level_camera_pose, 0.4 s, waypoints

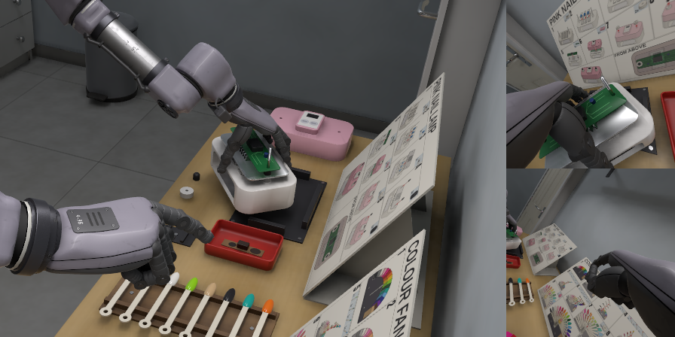R -53 467 525, 44 88 20, 79 -48 37, 0, tips 32 78 95, 26 110 122, 5 41 64, -11 37 59, -27 36 54. L 67 674 1091, 1 100 -2, -94 0 -35, 96, tips 15 16 121, 27 -112 121, 5 -110 124, -16 -110 120, -39 -99 105. Base. Camera 759, 5 53 85, 100 -10 0
R487617381544588520579452537000t500500500i500500500m500500500r500500500l500500500 L517669523501600498406500465096t500500500i500500500m500500500r500500500l500500500 B500500500

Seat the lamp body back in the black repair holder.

Rt500501500 L525668522500600498400500500096t497480503i499523507m500514502r501510502l500499500
